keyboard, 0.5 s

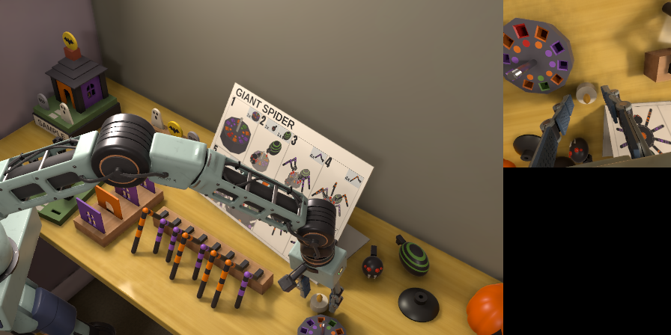R 144 1095 784, 10 98 16, -84 0 55, 55. Base. Camera 1131, 0 68 73, 100 0 0

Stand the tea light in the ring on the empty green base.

> f3 x24
